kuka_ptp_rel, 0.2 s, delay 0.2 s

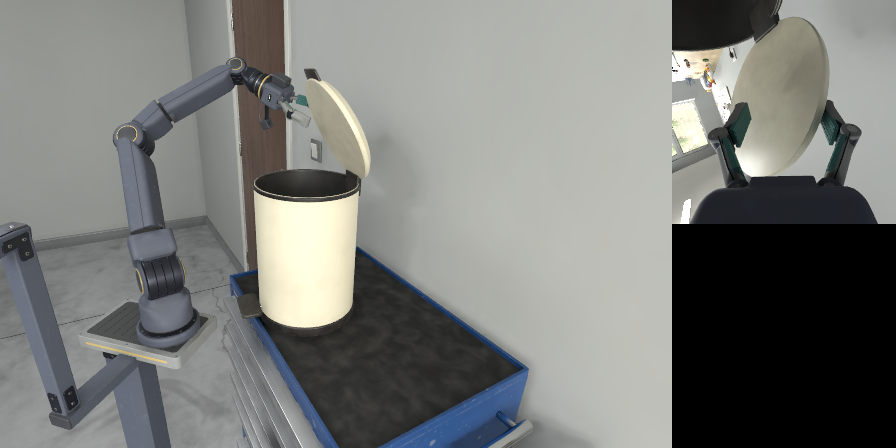R joints 38 -41 63 76 -1 67 53, 352 311 485, 91 -5 -41, 14 97 19, 80. Camera 645 -592 589, -23 90 -38, 96 26 3

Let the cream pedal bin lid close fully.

PTP_REL {A1 -8.10, A2 0.20, A3 -8.42, A4 3.19, A5 2.97, A6 1.05, A7 1.20}
GRIP(79.9)
